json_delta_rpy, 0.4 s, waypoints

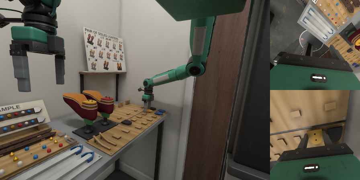R 438 -555 21, 0 0 -100, 0 -100 0, 50. L 340 193 301, 0 0 -100, 50 -86 0, 110. Base. Camera -37 343 353, 55 -82 -18, -83 -56 5

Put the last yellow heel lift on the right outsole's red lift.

{"right": {"position": {"x": 5.6, "y": 29.9, "z": 48.1}, "rotation": {"roll": -0.1, "pitch": -0.1, "yaw": 0.0}, "grip": 0.37}, "left": {"position": {"x": 0.0, "y": 0.1, "z": 0.0}}, "base": {"forward": 0.1, "left": 0.1, "turn_left": 0.0}}
